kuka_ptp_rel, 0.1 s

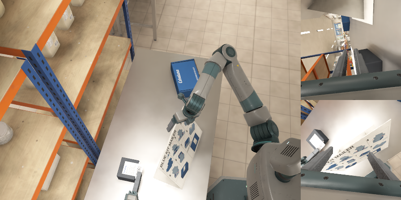R joints 131 55 -106 127 -75 85 -50, 500 -269 322, 26 0 -97, -84 -50 -22, 112. L joints 62 19 -75 52 -26 64 -10, 707 -51 83, -12 -99 -12, 1 12 -99, 22. Torso joints 689. Base. Camera 529 353 1626, 9 -51 -86, -99 -10 -5

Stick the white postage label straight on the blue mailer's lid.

; hold
